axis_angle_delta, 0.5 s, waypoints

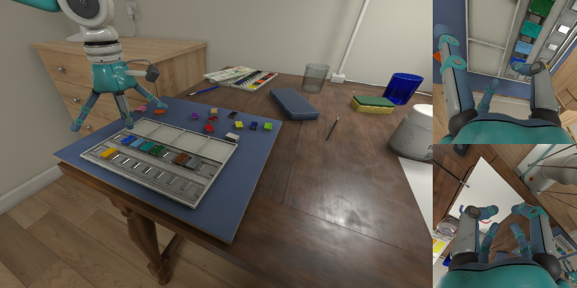R 336 -271 209, 1 1 -100, 0 100 1, 34, tips 0 -24 123, 24 0 123, 0 24 123, -24 0 123. L 381 401 57, 0 -1 -100, -46 -89 1, 33, tips 0 23 123, 92 0 112, 0 -24 123, -96 0 108. Base. Head 29 37. Camera 153 42 266, 70 39 -60, 48 -88 0

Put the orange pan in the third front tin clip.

right position: 0.0 0.0 0.0; thumb: 0.0 0.0 0.0; index: 0.0 0.0 0.0; middle: 0.0 0.0 0.0; ring: 0.0 0.0 0.0
left position: 8.4 1.7 -0.1; rotation: 0.01 -0.01 1.00 50.4; gripper: 3.4; thumb: 0.0 -0.1 0.0; index: 0.3 0.0 -0.3; middle: 0.0 0.0 0.0; ring: 0.1 0.0 0.1
base: 0.0 0.0 0.0
head: 0.2 -0.1
